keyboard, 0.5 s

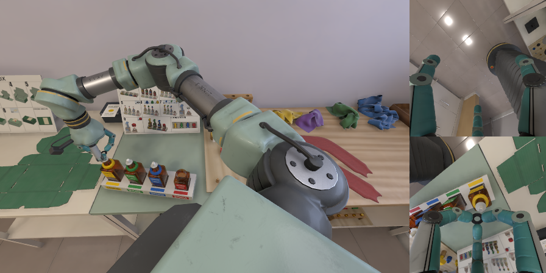R -360 468 346, 0 100 0, -49 0 87, 18, tips 0 -18 132, 15 8 133, -14 7 132. L -482 311 -246, 1 100 0, 14 0 99, 142, tips 0 82 147, 71 -41 147, -71 -41 147. Base. Head -52 47. Camera 660, 0 74 68, 100 0 0

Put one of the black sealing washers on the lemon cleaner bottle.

R> a3 s1 q1 x15
